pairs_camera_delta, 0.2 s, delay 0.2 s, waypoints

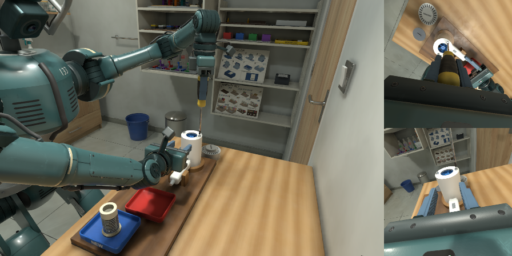R -36 57 706, 35 -23 91, 93 19 -31, 46. L 31 -107 721, -4 91 42, 9 42 -90, 29. Base. Camera 508, 3 -90 -43

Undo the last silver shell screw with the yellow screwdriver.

L: position x=+1 y=+0 z=+0 rotation rx=+0.1 ry=-0.2 rz=-0.1 grip=-11 | base forward=+0 left=+0 turn_left=+0.0
